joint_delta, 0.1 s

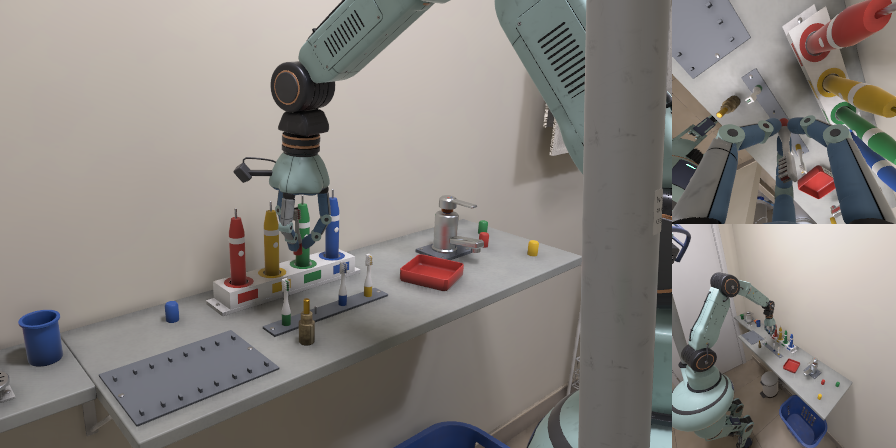R joints -12 22 98 -3 48 74, 493 105 134, 6 1 -100, 50 -87 2, 10, tips 0 -12 146, 12 7 145, -12 7 146. Torso joints 277. Base. Camera -253 635 466, 73 -60 -31, -63 -78 1

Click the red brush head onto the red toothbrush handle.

R488508410504578507490t500506497i492495496m510494495 B500500500
